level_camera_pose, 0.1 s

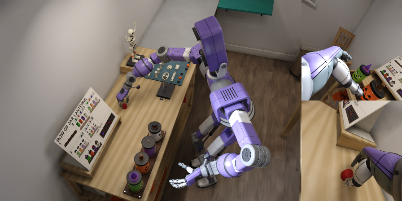R -284 1507 1231, 0 100 0, -76 0 -65, 26, tips 15 19 124, 15 76 126, 6 43 74, -10 40 66. L 62 1336 598, -82 38 44, 47 0 88, 96, tips 15 9 124, 21 -103 125, 4 -103 125, -12 -103 121. Base. Camera 1552, -4 77 64, 100 6 0
R429877558500600500424500435026t500500500i500500500m500500500r500500500 L515834400418538544547500588096t500500500i500500500m500500500r500500500 B500500500

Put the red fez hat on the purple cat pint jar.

R429881558500600500424500436020t500504500i500494500
